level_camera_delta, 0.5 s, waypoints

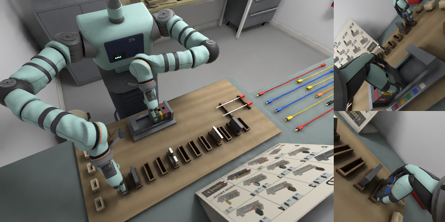R -157 581 133, 0 100 1, 46 1 -89, 37, tips 13 6 104, 12 74 105, 5 37 62. L -65 568 398, -1 100 -1, -45 0 89, 39, tips 13 -4 105, 13 -74 105, 5 -38 53. Camera 646, 0 81 59, 100 1 0

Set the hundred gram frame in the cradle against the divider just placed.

R500500500500500500483t501517498i501482499m500500496 L529451497500500500514t500511500i500491500m500501507
